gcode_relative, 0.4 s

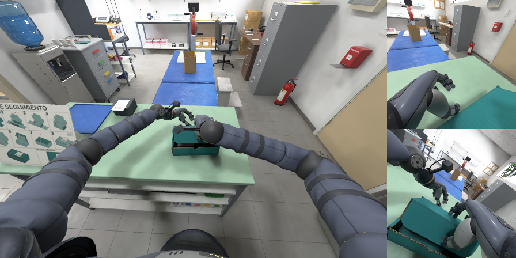R 545 24 141, 23 12 -97, 97 10 24, 54, tips 14 12 125, 24 80 126, 6 81 126, -10 40 66, -22 39 59. L 689 73 63, -6 -64 -76, -100 10 0, 40, tips 14 -20 124, 23 -75 126, 6 -75 126, -10 -40 66, -21 -39 60. Base. Head 5 47. Camera 129 8 599, 68 6 -73, 9 -100 0

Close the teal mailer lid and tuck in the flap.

T1 G91 G1 X-5.3 Y-0.4 Z-22.7 A0.9 B-8.3 C0.0 S51.0
T2 G91 G1 X0.0 Y0.0 Z0.0 A0.0 B0.0 C0.0 S42.8
T2 M100 (thumb) 0.9 0.2 -0.1
